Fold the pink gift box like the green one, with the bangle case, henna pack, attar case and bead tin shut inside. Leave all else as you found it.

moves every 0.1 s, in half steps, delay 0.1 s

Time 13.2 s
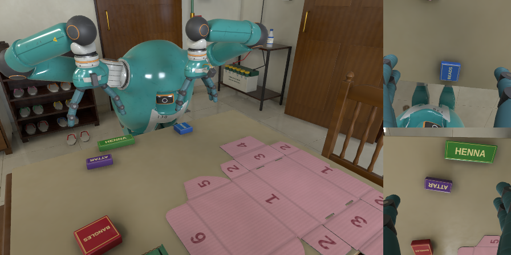C528 R428583418500600501582500557126t500425646i512574647m488574647e363551443 L503587451500600501418501442126t500575645i512426647m488426647e558539499

hold
R500494500 L500494500
R500478502e501492496 L500478500e501504494
R498462502e503482493 L500462502e498498490
R500450500498500500500e505472495 L500450500e497488492
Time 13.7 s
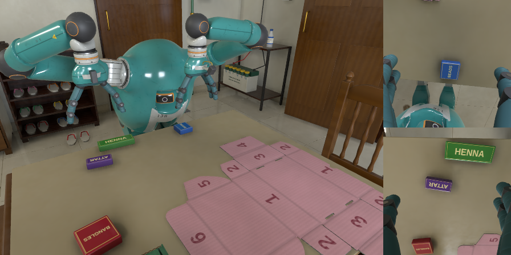C528 R428580419500600501582500557126t500425646i512574647m488574647e364551443 L503583451500600501418501442126t500575645i512426647m488426647e558539499

R500454500e505470495 L500456500e495484495
R500460500e502468500 L500462500e495480497
R500464498e500466500 L500466500e496480499
R500468498e500466500 L500468500e497482496
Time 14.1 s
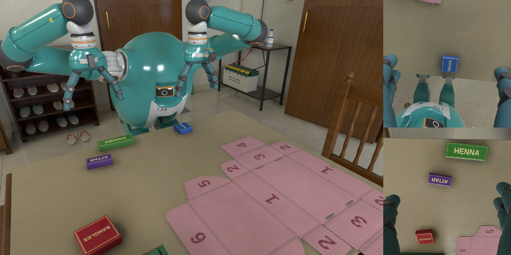C528 R428570419500600500582500557126t500425646i512574647m488574647e365544442 L503574451501600501418501442126t500575645i512426647m488426647e557536498

R500478498e498470502 L502480498e499488496
Re498484500 Le501500496
R500504500 L500502500
hold
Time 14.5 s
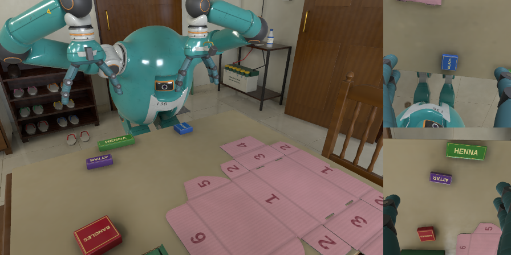C528 R428567418500600501582500557126t500425646i512574647m488574647e364539442 L503571451500600501418501442126t500575645i512426647m488426647e557533497

hold
L500498500
hold
R502500500
R508502497500496498500
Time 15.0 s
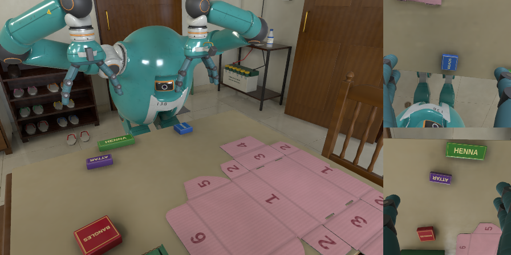C528 R428567418500600500582500557126t500425646i512574647m488574647e364539442 L503571451501600501418501442126t500575645i512426647m488426647e557534497

R513504496498492498500
R517506495495490497500
R523506494493486495500
R529508493493482495500
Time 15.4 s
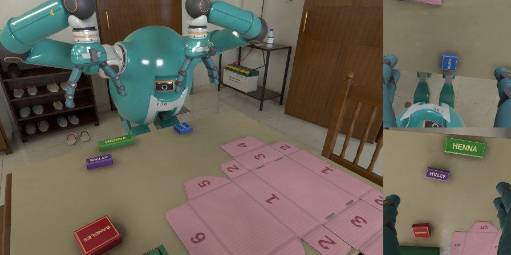C528 R431568417502600498578500562126t500425646i512574647m488574647e365538442 L503571451501600501418501442126t500575645i512426647m488426647e557534497

R535510492491480496500
R539512491489476494500
R541514489487472494500
R545514488487470494500
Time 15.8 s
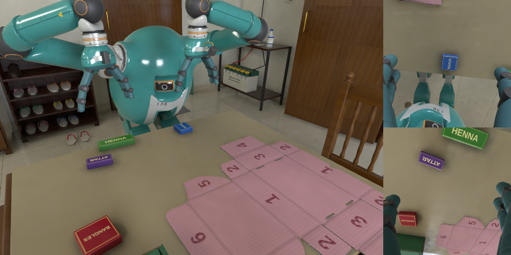C528 R439571415506599492567502574126t500425646i512574647m488574647e367536441 L503571451501600501418501442126t500575645i512426647m488426647e557534497

R548514487484468493500
R551516489482464491500e511484502
R551516489479460494500e511478504
R555512488476454492500e511474506
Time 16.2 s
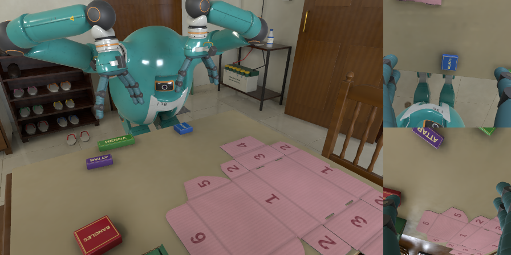C528 R449574412514597483548509587126t500425646i512574647m488574647e370532441 L503571451501600501418501442126t500575645i512426647m488426647e557534497

R555514488477454494500e511474506
R551512489475452494500e512474508
R549512491473450495500e508474511
R547508491469448495500e506472513
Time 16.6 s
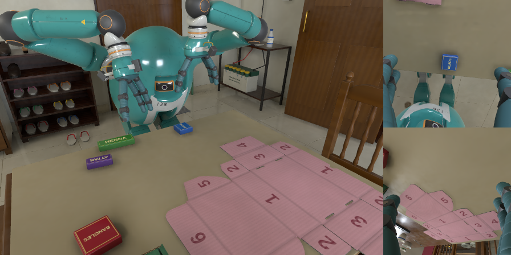C528 R461577409526592472515525596126t500425646i512574647m488574647e373526442 L503571451501600501418501442126t500575645i512426647m488426647e557534497

R544508494467448496500e507472515
R540504497467446498500e504470520
R536502498465444498500e502472522
R530498499463444499500e499472527
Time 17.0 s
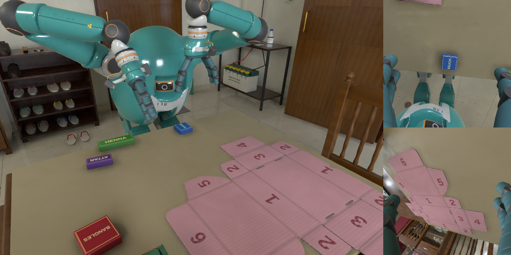C528 R470578408541584463479548585126t500425646i512574647m488574647e375519446 L503571451501600501418501442126t500575645i512426647m488426647e557534497

R525496504461444497500e495470531
R520492509459444497500e492470536
R512488512457444496500e491472538
R507482515455444496500e487474543
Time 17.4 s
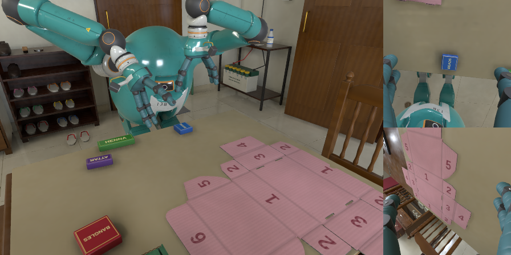C528 R476576408558571461451569552126t500425646i512574647m488574647e374513452 L503571451501600501418501442126t500575645i512426647m488426647e557534497

R502476520454446494500e486476547
R496472523454450490500e483480550
R492464526453454486500e481484550
R490458526456456482500e480490544
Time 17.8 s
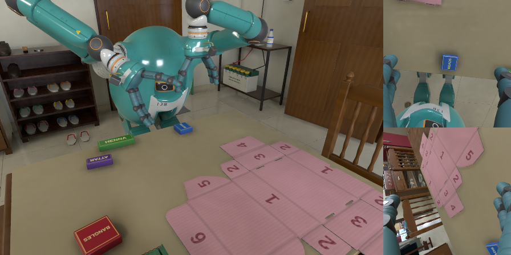C528 R476570413576554465444582504126t500425646i512574647m488574647e371508462 L503571451500600501418501442126t500575645i512426647m488426647e557534497

R494458523467462477500e483498529
R497470519484468480500e490502510
R500484510501474486500e497506492
R501500506515480493500e503508481
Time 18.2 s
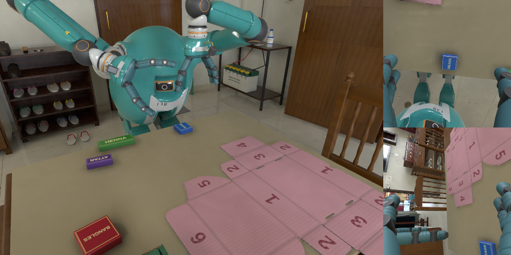C528 R476562417591536477459587474126t500425646i512574647m488574647e368507469 L503570451501600501418501442126t500575645i512426647m488426647e557534497

R500512500523486502500e506510475
R497520496524488508500e505512473
R493526493524490512500e505512473
R486532492527492513500e504514475
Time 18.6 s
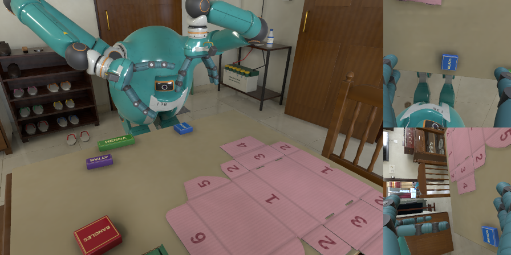C528 R475565418592539493460590484126t500425646i512574647m488574647e368509464 L503571451501600501418501442126t500575645i512426647m488426647e557534497

R482532493526494518500e502516475
R479534498522494520500e500516478
R478534500518492523500e498516480
R472532505514488524500e496520480
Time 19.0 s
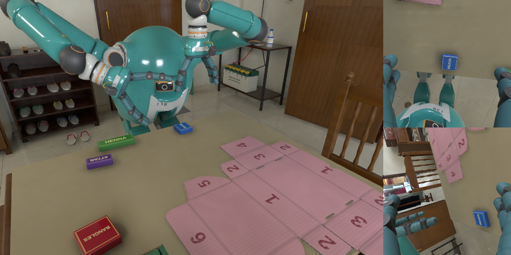C528 R471572417586551506449586497126t500425646i512574647m488574647e369512459 L503570451501600501418501442126t500575645i512426647m488426647e557534497

R467530508511486526500e493520485
R463526511505484528500e492520487
R460526513501482530500e490522488
R455522512497482531500e488522490
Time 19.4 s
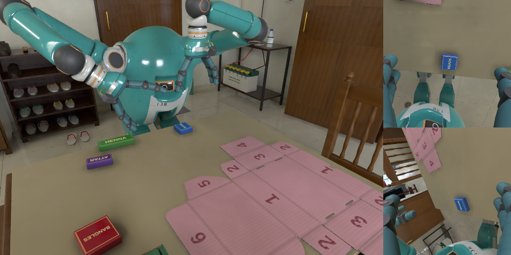C528 R464579419573565519434575496126t500425646i512574647m488574647e367516455 L503571451501600501418501442126t500575645i512426647m488426647e557534497

R453522509495480531500e490520490
R450518505492480532500e490522490
R447516499490482532500e490522490
R448512493488484533500e492522489
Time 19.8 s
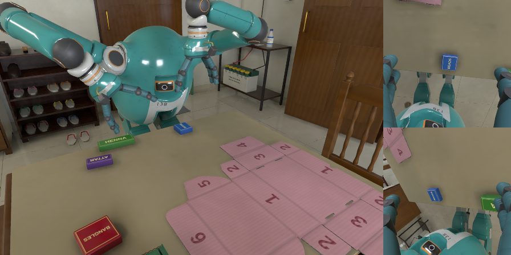C528 R453584422553581524420557483126t500425646i512574647m488574647e365521453 L503571451501600501418501442126t500575645i512426647m488426647e557534497

R449508489485486531500e494520489
R452504484485488529500e494518491
R454502480485490529500e496516491
R455500478485492527500e498518488
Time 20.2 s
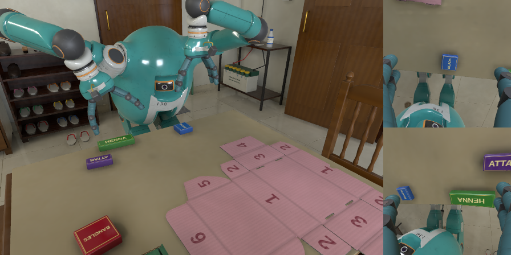C528 R442586419531593520412536470126t500425646i512574647m488574647e363525451 L503571451501600501418501442126t500575645i512426647m488426647e557534497

R459494477484496525500e498516490
R465492476486498523500e501510492
R469492477487500521500e501510492
R472492479487502519500e499512492
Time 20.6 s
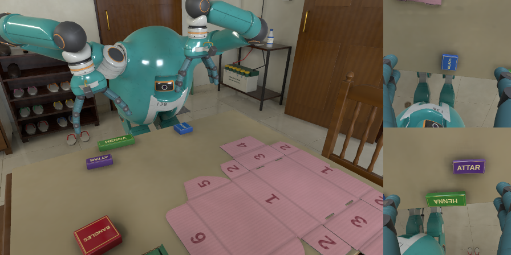C528 R433585414513599510408516464126t500425646i512574647m488574647e363528450 L503571451501600501418501442126t500575645i512426647m488426647e557534497

R476492482488500514500e499510494
R481492485490500512500e501506496
R483494487492502510500e501504496
R488494490495502507500
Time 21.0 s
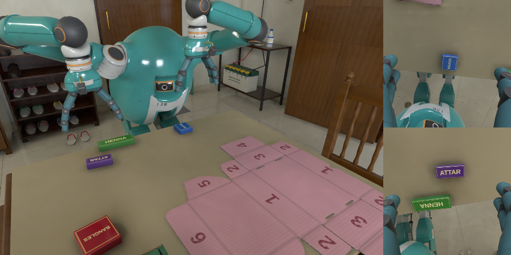C528 R428583410503600502407504464126t500425646i512574647m488574647e363530448 L503571451501600501418501442126t500575645i512426647m488426647e557534497

R493496495497500505500
hold
R500500500
hold
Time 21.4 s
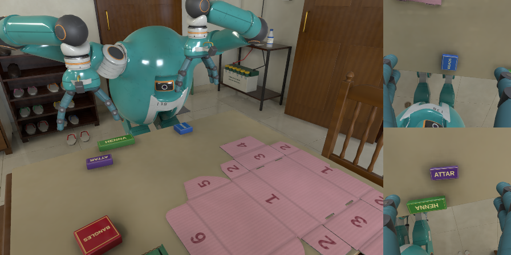C528 R427582409500600500407500464126t500425646i512574647m488574647e363530448 L503571451501600501418501442126t500575645i512426647m488426647e557534497

hold
R500530500t500508500i500492500m500492500
R500558500t500512500i500488500m500488500
R500570500t500511500i500489500m500489500
R500564500500502500500t500508499i500492499m500492499
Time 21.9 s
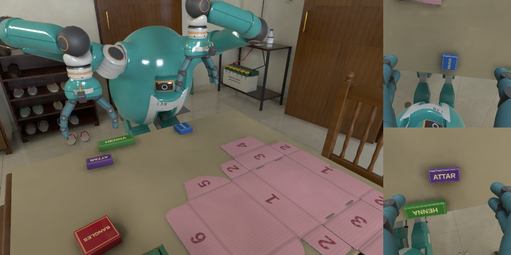C528 R427590409500600500407500464112t500435646i512564647m488564647e363530448 L503571451501600501418501442126t500575645i512426647m488426647e557534497

R500540500t500505500i500496500m500496500
R500514500t500500501i500499500m500499500
Rt500506502i500492501m500492501
Rt500502500i500499500m500499500
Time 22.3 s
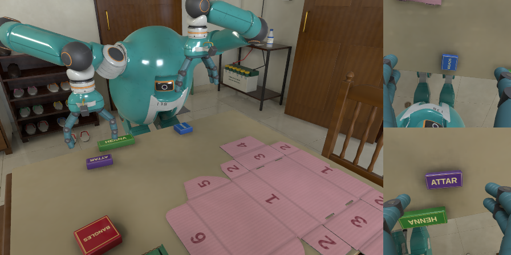C528 R427598409500600500406500465102t500439646i512559647m488559647e363530447 L503571451501600501418501442126t500575645i512426647m488426647e557534497

R500500500t500508500i500493500m500493500
R500504500t500500498i500499499m500499499
R502522500500498500500t500501499
R504542499500496500500t500501500i500497500m500497500
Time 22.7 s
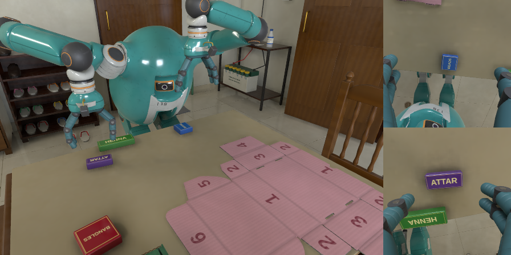C528 R427598409500600500406500465091t500445646i512553647m488553647e363530448 L503571451501600501418501442126t500575645i512426647m488426647e557534497

R506552499500494500500t500509500i500492500m500492500
R506550499t500501500i500501500m500501500
R502546500500498500500i500503500m500503500
R500540500
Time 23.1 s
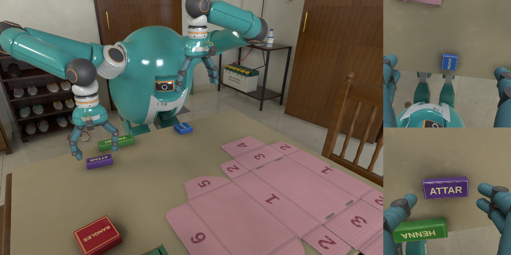C528 R428609408500600500407500462085t500448646i512550647m488550647e364533445 L503571451501600501418501442126t500575645i512426647m488426647e557534497

R500536502
R500534500
R500520500
hold
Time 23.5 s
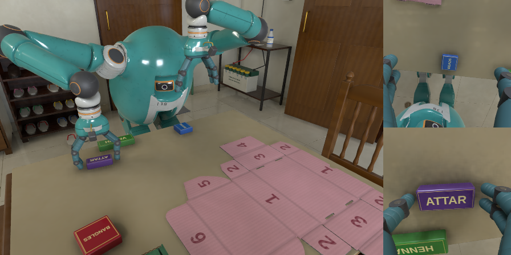C528 R428616408500600500407500462090t500446646i512553647m488553647e365535443 L503571451501600501418501442126t500575645i512426647m488426647e557534497

R500500500
hold
Rt500506500i500496500m500496500
Ri500495500m500495500
hold
Ri500495500m500495500
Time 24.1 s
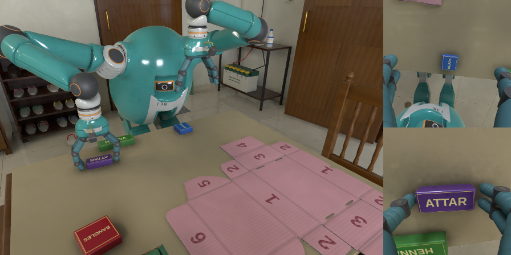C528 R428617408500600500407500462083t500450646i512550647m488550647e365535443 L503571451501600501418501442126t500575645i512426647m488426647e557534497

Ri500495500m500495500
Ri500495500m500495500
Rt500502500i500495500m500495500
Rt500503500i500495500m500495500
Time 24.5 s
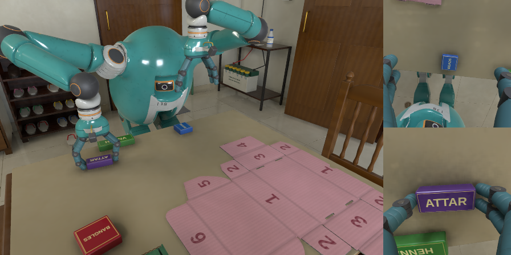C528 R428617408500600500407500462076t500452646i512545647m488545647e365535443 L503571451501600501418501442126t500575645i512426647m488426647e557534497

Rt500504500i500495500m500495500
Rt500500499i500499500m500499500
Rt500506500i500496500m500496500
Rt500511499i500493499m500493499
Rt500515499i500490499m500490499
hold
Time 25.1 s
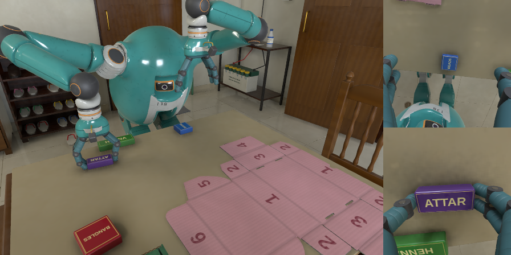C528 R428617408500600500407500462070t500454645i512541647m488541647e365535443 L503571451501600501418501442126t500575645i512426647m488426647e557534497

Rt500515499i500488499m500488499
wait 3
R500496500
R500484500
R500470498
R498458490
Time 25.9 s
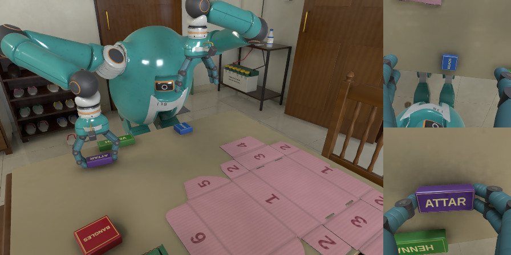C528 R428614408500600500407500462069t500454645i512541647m488541647e365535443 L503571451501600501418501442126t500575645i512426647m488426647e557534497

R492454479
R483466452500502500500
R474482425
R469496406500504500500
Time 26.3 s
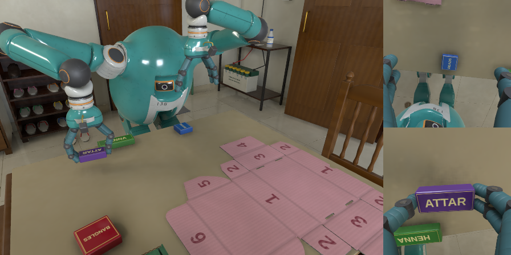C528 R425606401500600500407500463069t500454645i512541647m488541647e364534444 L503571451501600501418501442126t500575645i512426647m488426647e557534497

R468502404500504500500
R477520427
R486534458
R493526483
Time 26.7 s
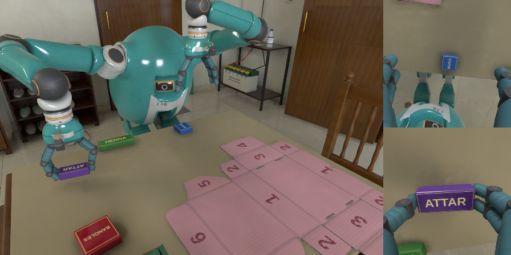C528 R419609384500600501407501465069t500454645i512541647m488541647e367541438 L503571451501600501418501442126t500575645i512426647m488426647e557534497

R499508494
hold
hold
R500510502
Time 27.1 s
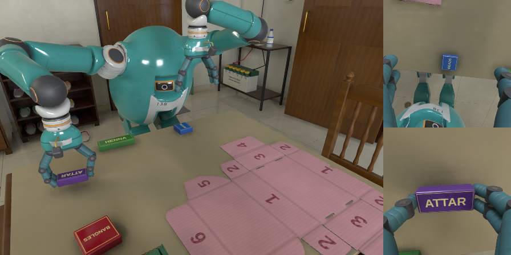C528 R419611382500600500407500464069t500454645i512541647m488541647e368543437 L503571451501600501418501442126t500575645i512426647m488426647e557534497

R500520502
R500526500500502500500
R500524500
R500516500
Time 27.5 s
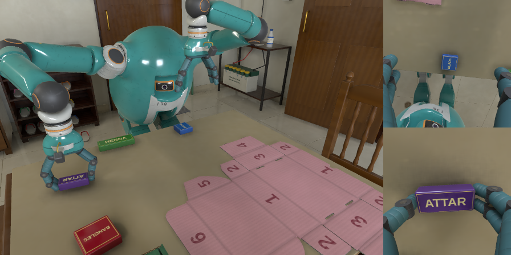C528 R419615382500600500406500465069t500454645i512541647m488541647e368544436 L503571451501600501418501442126t500575645i512426647m488426647e557534497

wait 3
Rt500507500i500494500m500494500
Rt500501500i500499500m500499500
Rt500499500i500501500m500501500
Rt500498500i500503500m500503500
Rt500497500i500504500m500504500
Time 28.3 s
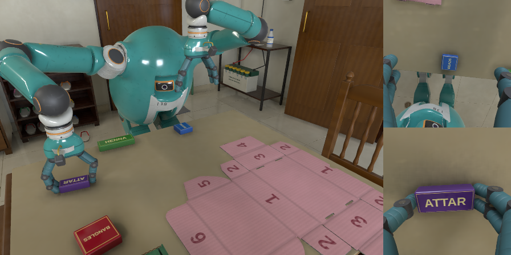C528 R419617382500600500406500465073t500452645i512542647m488542647e368544436 L503571451501600501418501442126t500575645i512426647m488426647e557534497

Rt500493500i500509500m500509500
Rt500494500
Rt500498500
hold
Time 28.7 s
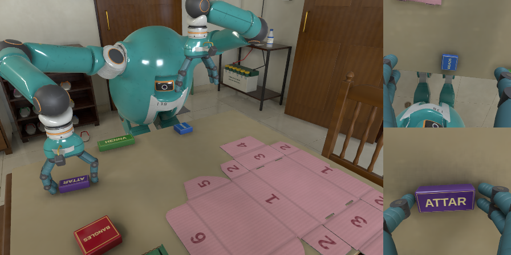C528 R419617382500600500406500465087t500446646i512550647m488550647e368544436 L503571451501600501418501442126t500575645i512426647m488426647e557534497

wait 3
R500490500
R500474500
R500456500
R500446500
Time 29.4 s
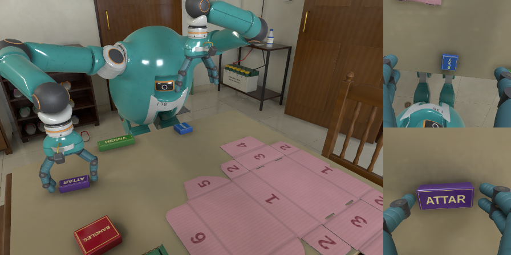C528 R419614383500600500406500465087t500447645i512551647m488551647e368544436 L503571451501600501418501442126t500575645i512426647m488426647e557534497

R500454500
R500476500
hold
hold
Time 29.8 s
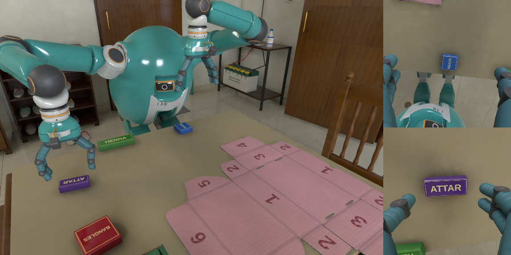C528 R419605383500600500406500465087t500447645i512551647m488551647e368542437 L503571451501600501418501442126t500575645i512426647m488426647e557534497

hold
R508496533509526496500t500508500i500492500m500492500
R516490568519554493500i500489500m500489500
R519486584521566492500
R519488584521566492500t500501500
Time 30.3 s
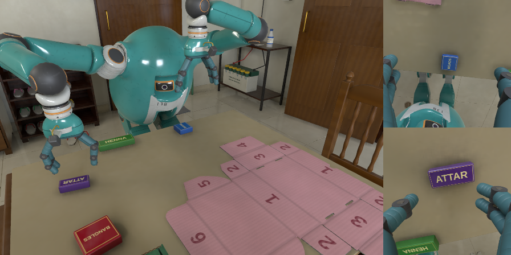C528 R421604389504600506401505484075t500453646i512545647m488545647e367539439 L503571451501600501418501442126t500575645i512426647m488426647e557534497

R519490584523566490500e483460540
R519488584523564490500t500501500
R519486584523564490500t500503500
R517488584523566490500t500505500
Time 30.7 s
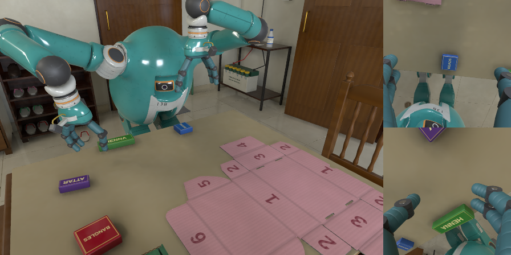C528 R425602408516597517406510533069t500454646i512541647m488541647e363530448 L503571451501600501418501442126t500575645i512426647m488426647e557534497

R518490586525566489500t500502500i500497500m500497500
R520488586525564489500t500506499i500494499m500494499
R519488584523564492500t500501500i500500499m500500499
R518490578521560492500i500502500m500502500
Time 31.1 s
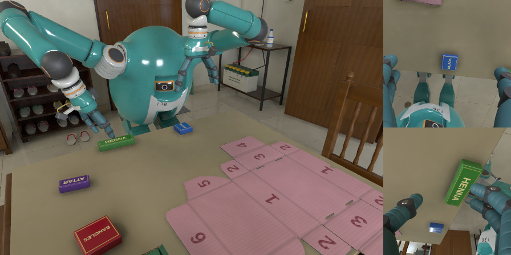C528 R430599426533592522433506574063t500458645i512538647m488538647e360519462 L503571451501600501418501442126t500575645i512426647m488426647e557534497

R511494551513538494500
R503498518506514497500
R500500500
hold
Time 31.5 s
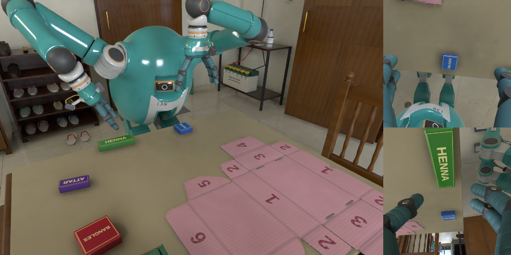C528 R433597437543588519458500591064t500459645i512540646m488540646e360512473 L503571451501600501418501442126t500575645i512426647m488426647e557534497

R500504498t500504500i500496500m500496500
R498530498500496500500i500497500m500497500e496514480
R497556496500494500500t500503500i500497500m500497500
R499562496t500504500i500497500m500497500
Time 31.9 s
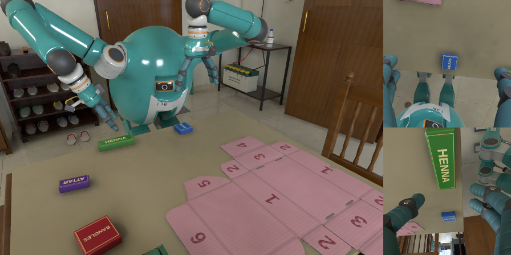C528 R432600437543588520457500590059t500461646i512538647m488538647e360514471 L503571451501600501418501442126t500575645i512426647m488426647e557534497

R500556498t500509498i500493499m500493499
R500550500t500501500i500499500m500499500
R500542500t500497500
R498526500
